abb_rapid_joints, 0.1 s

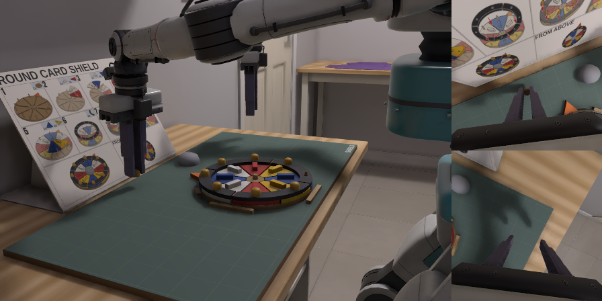R joints 94 43 -107 79 -84 78 19, 540 -291 104, -1 0 -100, 27 -96 0, 71. L joints 76 15 -82 46 -104 81 17, 627 160 53, 6 -2 -100, -24 -97 0, 16. Torso joints 309. Base. Camera 66 874 359, 42 -86 -29, -90 -43 -2
T_ROB_R: MoveAbsJ [94.5,43.4,-106.6,79.0,-84.0,77.7,18.7], vmax, fine, tool0;
T_ROB_R: g_MoveTo 71.5;
T_ROB_L: MoveAbsJ [76.4,14.8,-81.6,46.1,-103.7,81.1,17.3], vmax, fine, tool0;
T_ROB_L: g_MoveTo 16.2;
Set_torso [308.8];
Set_base [0.0,0.0,0.0];

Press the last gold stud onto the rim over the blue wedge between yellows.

T_ROB_L: MoveAbsJ [77.3,17.7,-81.4,53.7,-103.4,83.6,21.7], vmax, fine, tool0;
T_ROB_L: g_MoveTo 0.1;
